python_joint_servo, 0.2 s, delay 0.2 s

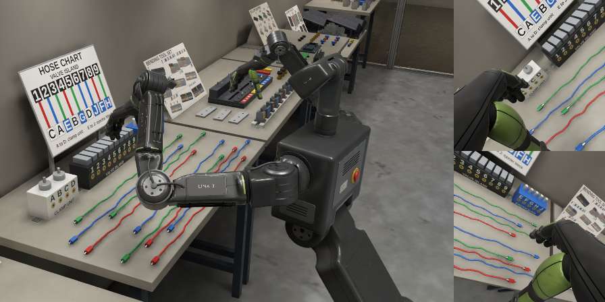R joints 94 49 -44 113 77 -115 52, 434 -239 1187, 0 0 -100, 100 0 0, 96, tips 15 -12 123, 21 106 124, 4 106 125, -13 107 122, -28 104 102. L joints 83 42 -38 98 60 -110 36, 524 259 1153, 0 0 -100, -100 0 0, 92, tips 15 12 123, 19 -106 124, 4 -85 123, -13 -91 122, -28 -98 105. Torso joints 391. Base. Camera -491 1307 1804, 49 -76 -43, -83 -56 5
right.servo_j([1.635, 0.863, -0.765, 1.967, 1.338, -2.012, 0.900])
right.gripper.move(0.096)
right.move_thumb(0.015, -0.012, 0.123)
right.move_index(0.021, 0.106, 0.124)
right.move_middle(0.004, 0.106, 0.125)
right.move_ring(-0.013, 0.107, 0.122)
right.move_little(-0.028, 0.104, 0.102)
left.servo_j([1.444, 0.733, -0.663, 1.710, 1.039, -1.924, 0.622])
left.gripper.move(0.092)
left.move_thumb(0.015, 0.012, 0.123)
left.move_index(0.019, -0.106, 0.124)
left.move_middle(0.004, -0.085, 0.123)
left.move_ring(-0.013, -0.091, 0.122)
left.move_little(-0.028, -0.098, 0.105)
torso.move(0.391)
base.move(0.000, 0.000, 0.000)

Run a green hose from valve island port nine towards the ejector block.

left.gripper.move(0.072)
left.move_index(0.016, -0.106, 0.124)
left.move_middle(0.006, -0.044, 0.079)
left.move_ring(-0.010, -0.039, 0.070)
left.move_little(-0.021, -0.039, 0.060)
